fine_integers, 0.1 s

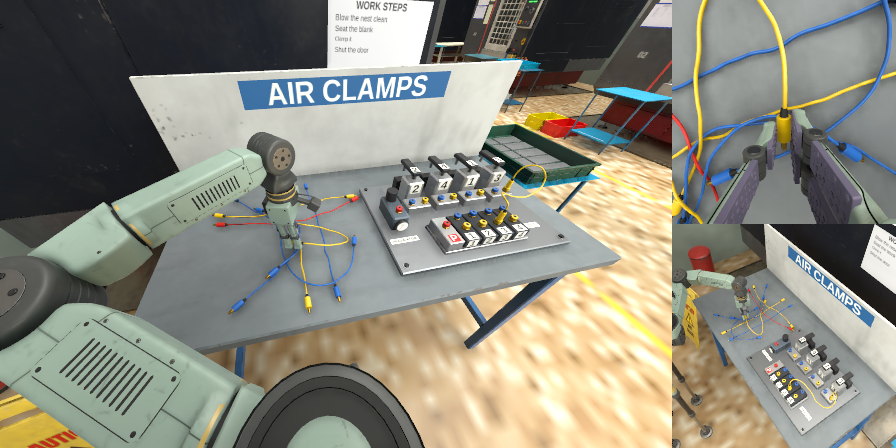R 647 79 47, -1 -5 -100, -98 20 0, 13. Base. Head -4 44. Camera 238 -6 494, 72 -5 -69, -7 -100 0
64719,7875,4726,19677,-24024,506,1258,0,0,0,-689,7664

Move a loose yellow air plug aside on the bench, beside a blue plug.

62412,6404,4758,23450,-20405,412,0,-5,9,1,-692,7657
